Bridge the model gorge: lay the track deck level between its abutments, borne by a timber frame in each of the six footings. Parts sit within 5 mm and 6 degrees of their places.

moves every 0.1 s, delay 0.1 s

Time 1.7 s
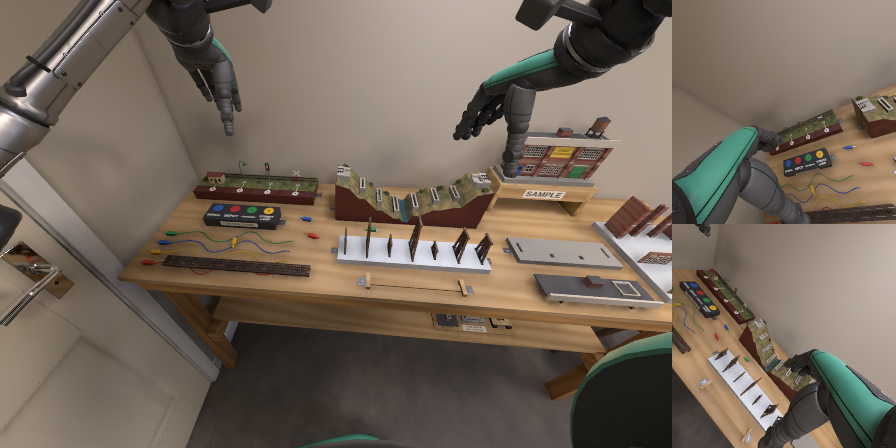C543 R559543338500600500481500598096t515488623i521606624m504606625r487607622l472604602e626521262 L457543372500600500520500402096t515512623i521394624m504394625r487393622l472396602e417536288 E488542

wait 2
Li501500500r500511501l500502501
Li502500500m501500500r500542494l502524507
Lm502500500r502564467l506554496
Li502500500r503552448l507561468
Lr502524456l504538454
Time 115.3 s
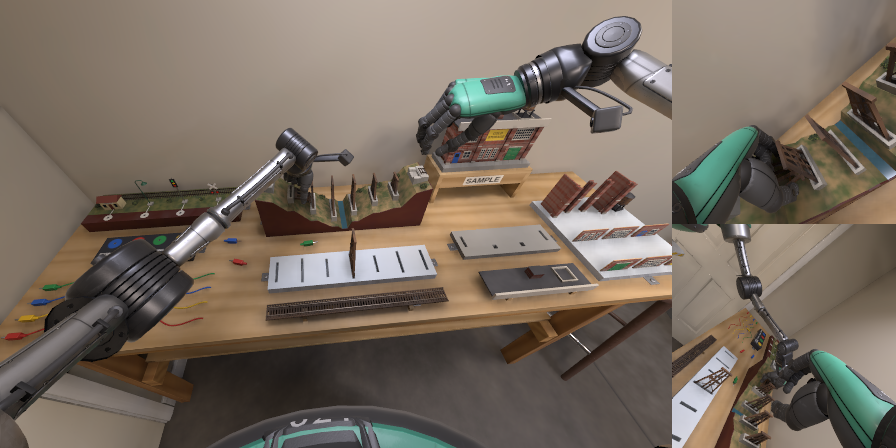C547 R547558351465591523406466492018t515531624i524564625m506563625r490540566l479539559e623540272 L483612385490599498508499400019t515478624i515430625m506456566r490458558l478459553e442570291 E494546

L496476500m500501500
L496472499t500492499m500500499r500499499l500500499
L498469499i500508499m500500498r500499498e495488505
L499469500e496486506
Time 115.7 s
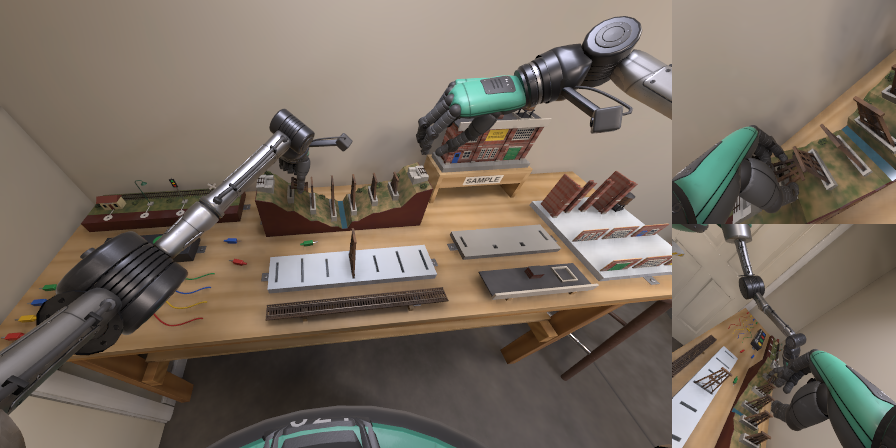C547 R547558351465591523406465492018t515531624i524564625m506563625r490540566l479539559e623540271 L482602385490599498509499400019t515477624i515431626m506456567r490459560l479459554e441567292 E494546

L500472500
L500479500t500494499i501507498
L500487500t500496499i501505498
L500493500i501504499m500500502r500501501l501500501
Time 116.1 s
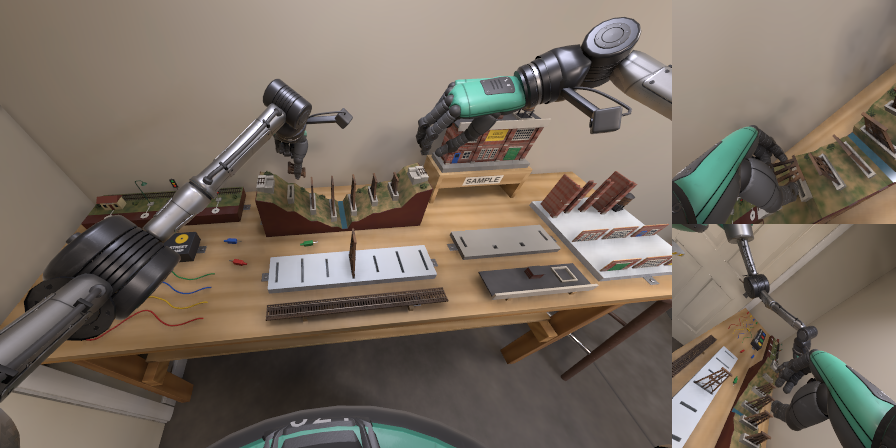C547 R547558351465591523406466492018t515531624i524564625m506563625r490540566l479539559e623540272 L481591385490599498509499400019t515477624i515431626m507456565r490458558l478459553e440563294 E494546

Lt501495499i501505499r500501502l501500502
Lt501492499i501507499l500500501
Lm500500499r500499500l500500499
Lr500499498
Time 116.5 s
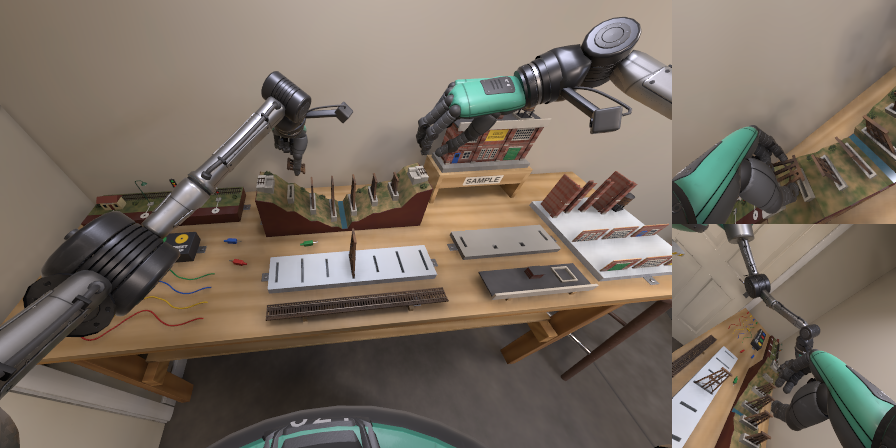C547 R547558351465591523406466492018t515531624i524564625m506563625r490540566l479539559e623540271 L481589385490599498509499400019t515477624i515431625m507456567r490458560l478459554e440562295 E494546

Lm500500498
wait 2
L500497496501500496500
L501494491501500492500
L500490486501500487500
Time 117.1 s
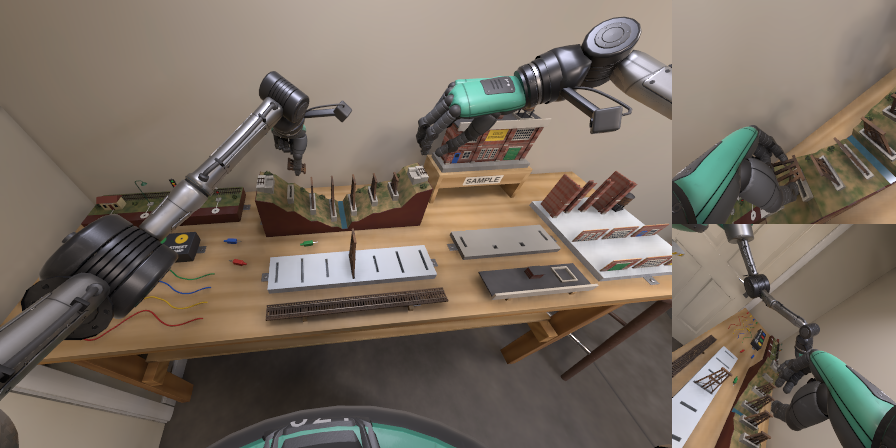C547 R547558351465591523406465492018t515531624i524564625m506563625r490540566l479539559e622540271 L482589384494600499508499400019t515477624i515431625m507456565r490458558l478460553e439563294 E494546

L501487483502500484500
L501488482502500483500
L502490482501500482500
L502491482501500482500
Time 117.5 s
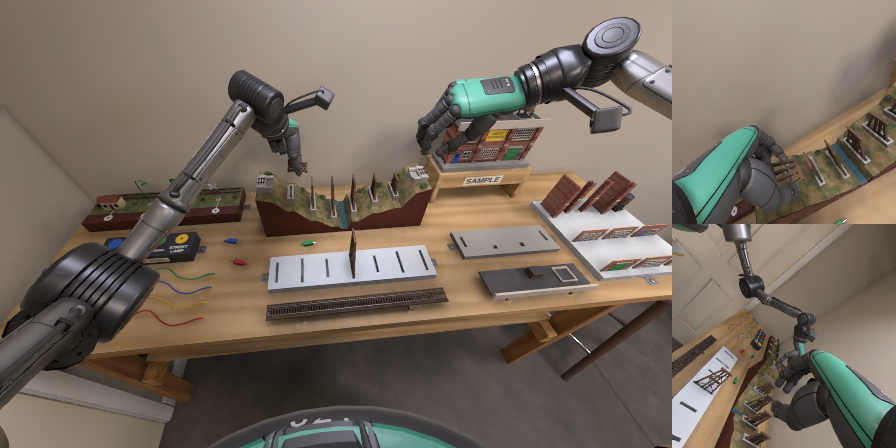C547 R547558351465591523406465492018t515531624i524564625m506563625r490540566l479539559e623540272 L484584377517599501508500400019t515477624i515431625m507456565r490458558l478460553e432569290 E494546

L502493483501500482500
L501496484502500482500
L501498486502500482500
L501499487501500483500
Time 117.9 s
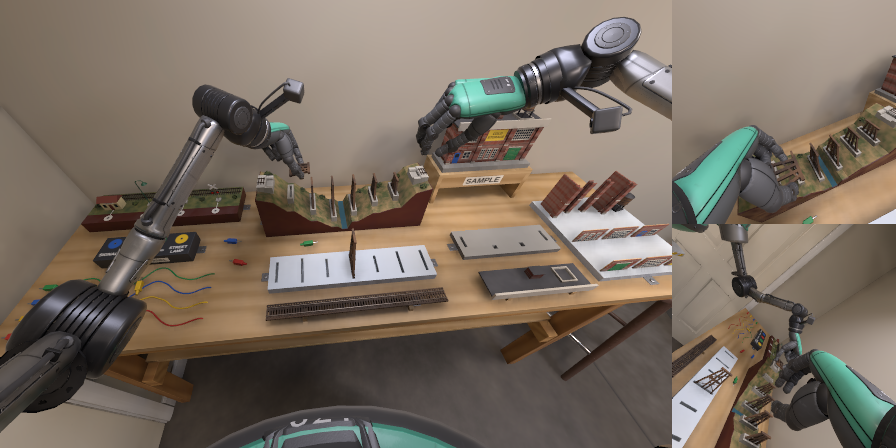C547 R547558351465591523406465492018t515531624i524564625m506563625r490540566l479539559e623540271 L485581370542591503508500400019t515477624i515431625m507456565r490458558l478460553e427578282 E494546

L501499487501500482500
L501500486502500482500
R499500500 L501501486502500482500e494517475
R493500499 L502502486502500483500e496516475
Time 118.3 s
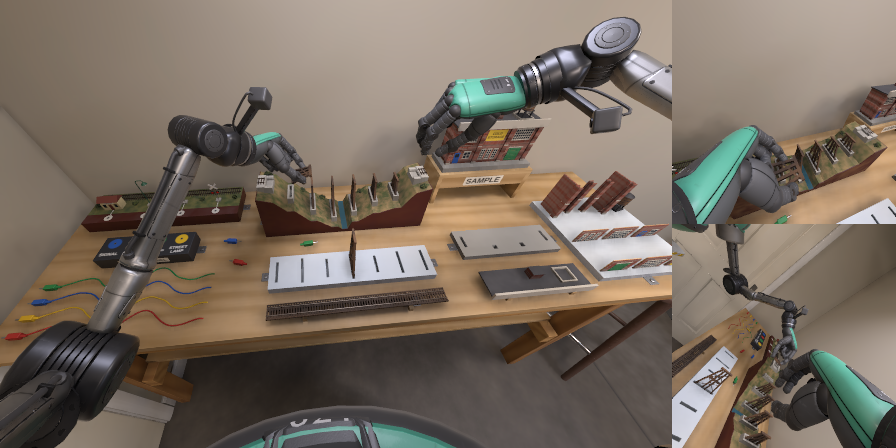C547 R547558351465591523406465492018t515531624i524564625m506563625r490540566l479539559e623540271 L487581365564576505508500400019t515477624i515431625m507456565r490458558l478460553e425586273 E494546

R485500498 L502502486502500482500
R474501497 L502503486502500482500
R465501496 L502502486502500482500
R458501496 L502502486502501482500
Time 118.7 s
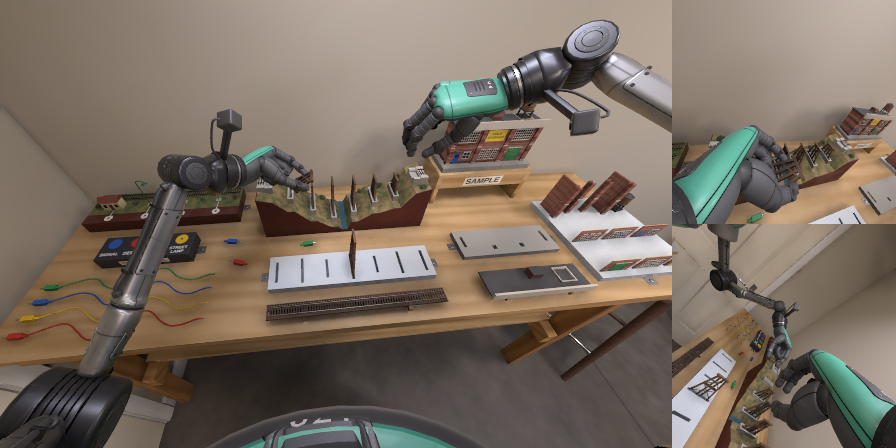C547 R539559350465591523406466492018t515531624i524564625m506563625r490540566l479539559e621541274 L488581359582557507509500400019t515477624i515431625m507456565r490458558l478460553e424593262 E494546

R457502496 L502503486502501482500
R457502496e486501519 L502503486502500483500
R457501495500500500500 L503503486501500483500
R458501495 L504502486501500482500
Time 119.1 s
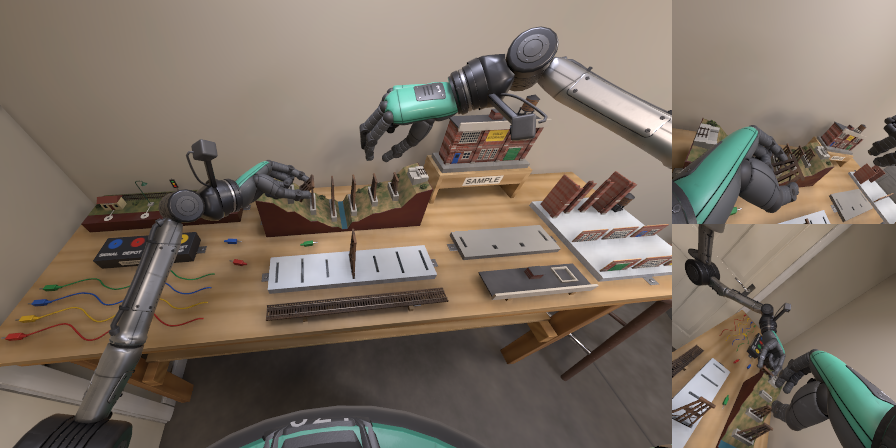C547 R521559348465591523406466492018t515531624i524564625m506563625r490540566l479539559e616542281 L490581353594534508508500400019t515477624i515431625m507456565r490458558l478460553e427599250 E494546

R458503495 L503502487502500482500
R460506496 L503503488502500484500
R465509497 L502502490502500487500
R475513498500500500500 L502501493501500491500
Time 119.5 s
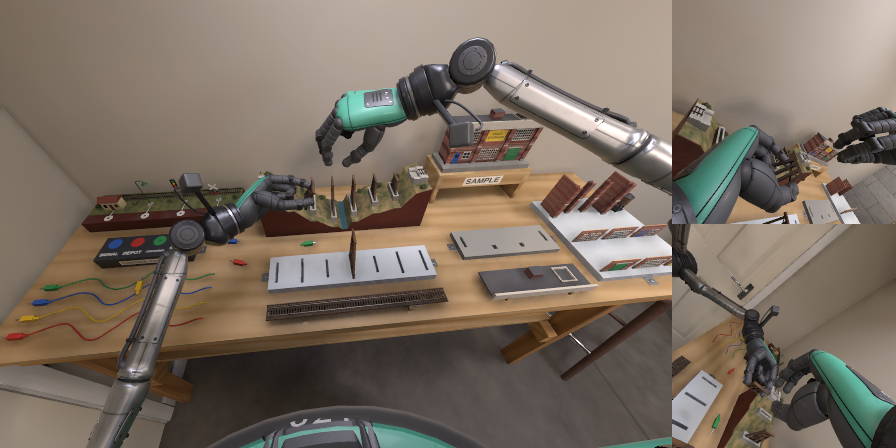C547 R503561347465591523406466492018t515531624i524564625m506563625r490540566l479539559e608544290 L491581347599510508508500400019t515477624i515431625m507456565r490458558l478460553e431603240 E494546

R485515498e493502505 L501501496500500495500e498501494
R493513499 L501501498500500498500e495500498
R497507499 Le497500500
hold
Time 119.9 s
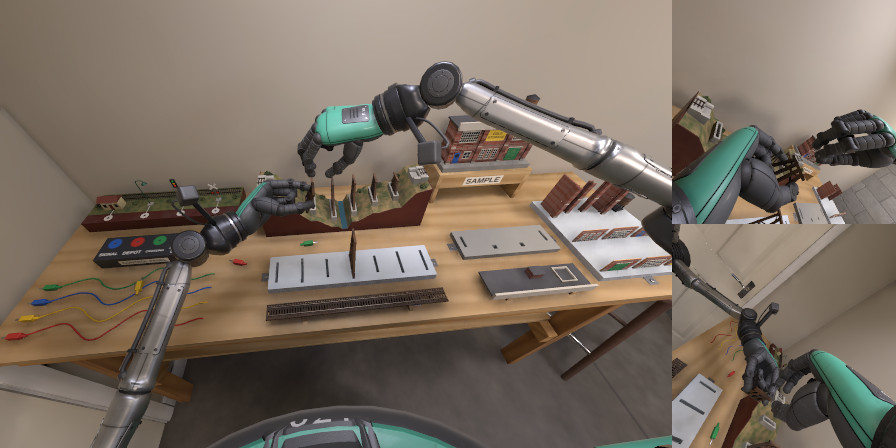C547 R497567346465591523406466493018t515531624i524564625m506563625r490540566l479539559e605545293 L491581346600503509509500400019t515477624i515431625m507456565r490458558l478460553e432603237 E494546

hold
R501500500
hold
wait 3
R497505499
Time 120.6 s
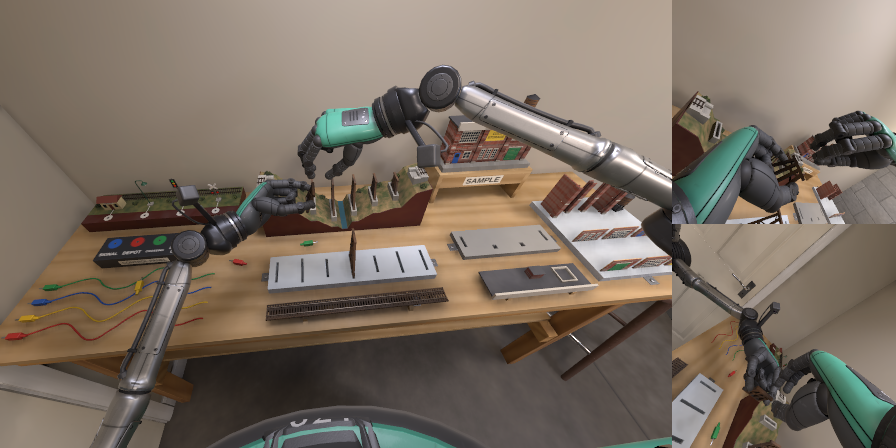C547 R498567346465591523406466493018t515531624i524564625m506563625r490540566l479539559e605545293 L491581346600503509509500400019t515477624i515431625m507456565r490458558l478460553e432603237 E494546

R494510497500500501500
R492514496499500501500
R492516497
R493516499
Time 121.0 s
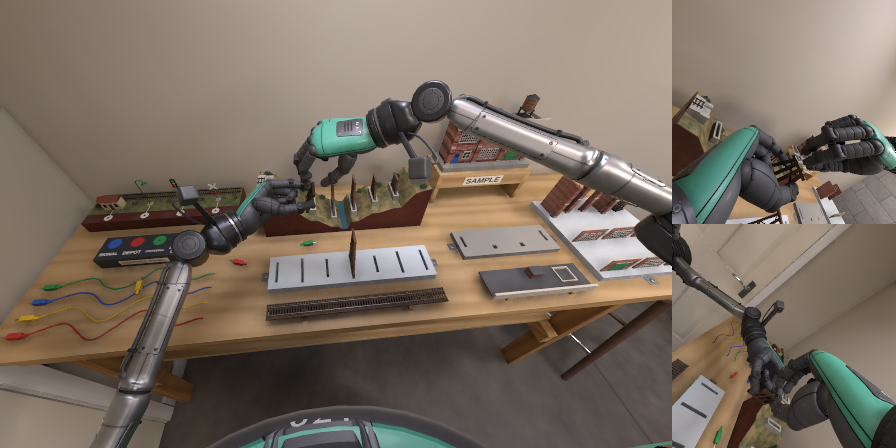C547 R495572345464591522407465493018t515531624i524564625m506563625r490540566l479539559e604547293 L491581346600503509509500400019t515477624i515431625m507456565r490458558l478460553e432603237 E494546

R494514499t500501500i500498500m500499500
R496510499t500505499m500498499
R498507499t500501500m500499500
hold
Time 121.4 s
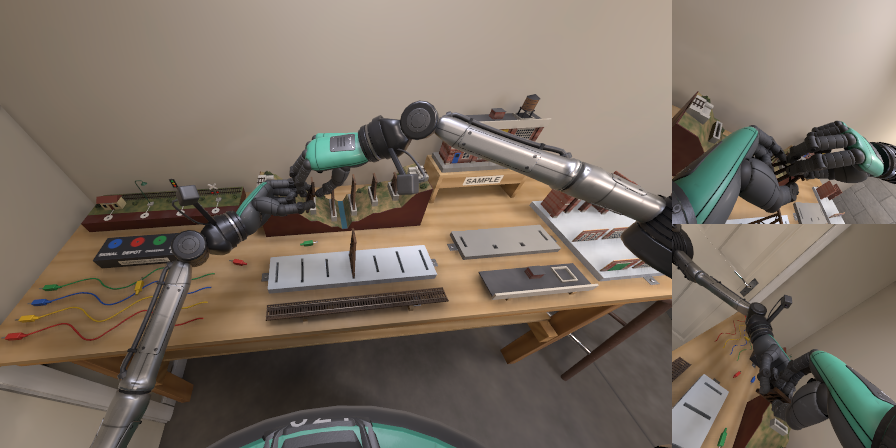C547 R493577344464591522407465493013t515534624i524562625m506561625r490540566l479539559e603550293 L491581346600503509509500400019t515477624i515431625m507456565r490458558l478460553e432603237 E494546

hold
R500500500t500502500i500497500m500497500
Rt500505500i500495500m500495500
Ri500495500m500495500
Rt500504500i500495500m500495500
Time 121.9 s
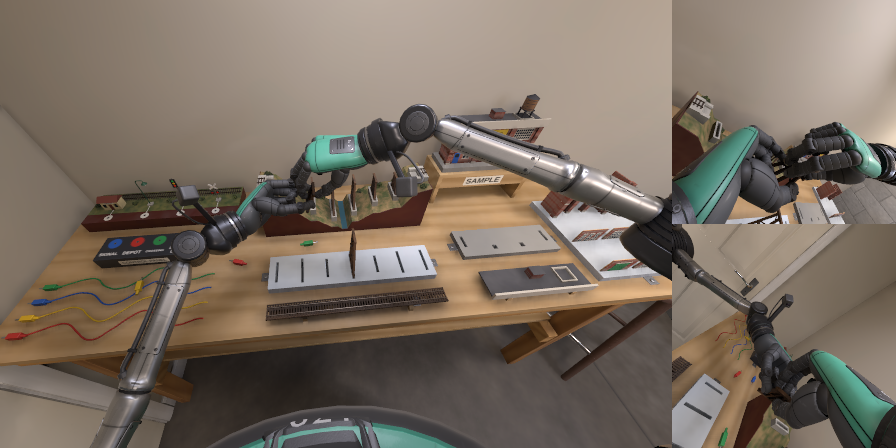C547 R493578345464591522407465493010t515534624i524559625m506559625r490540566l479539559e603550293 L491581346600503509509500400019t515477624i515431625m507456565r490458558l478460553e432603237 E494546

Rt500504500i500495500m500495500 Lt499493499m500499499r500500499l500499499
Rt500504500i500495500m500495500
Rt500502499i500499499m500499499
Rt501508497i499497498m500497497r500501499l500500499
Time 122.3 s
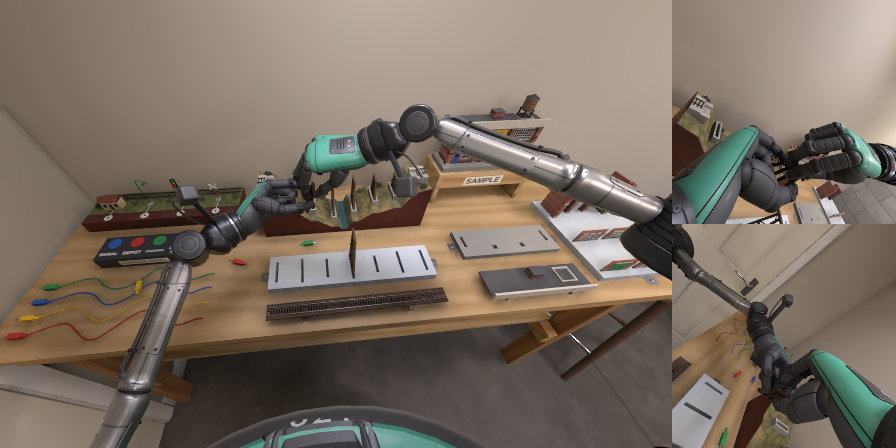C547 R493578345464591522407465493002t515537625i524554626m506555626r490540566l479539559e602550293 L491581346600503508508500400019t514477624i515431625m507455564r490458558l478459552e432603237 E494546

Rt501514494i498495497m500495496r500500497l500500497
Rt502514495i498494498m500494497
Rm499493497r500500497
Rr500500497l501501498 Lt502494499m500501501r500500501l501500501
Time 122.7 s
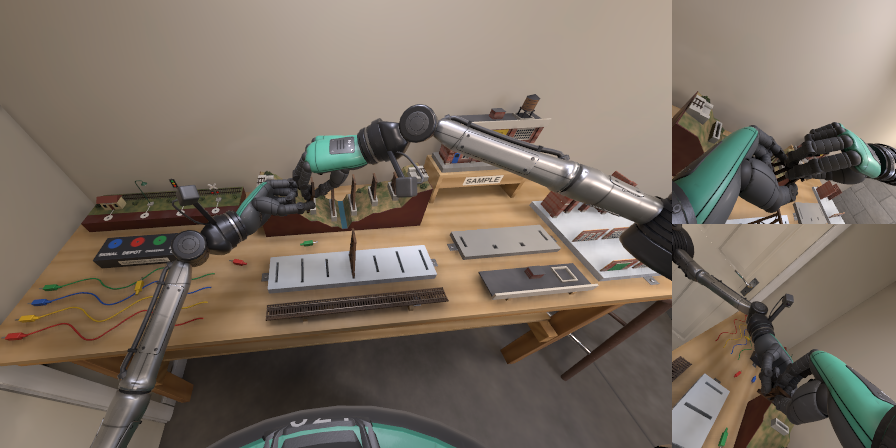C547 R493578345464591522407465493000t515540624i523554625m507555625r490540563l478540557e602550293 L491581346600503508508500400019t513477624i515431625m507455564r490458557l478459552e432603237 E494546

Rl501501498
Rr500500497l501501498
hold
Rr500501497l500500498 Lt500495499i500505499
